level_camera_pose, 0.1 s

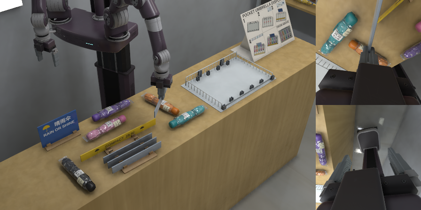R -554 1069 1659, 0 100 0, -88 0 48, 94. L 10 1179 1508, 0 100 -1, -97 0 26, 4. Base. Camera 2277, 0 63 77, 100 1 0
R362767665500600500412500548094 L502795627500600499403500526004 B500500500

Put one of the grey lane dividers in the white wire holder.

L513794640501600500401501510000
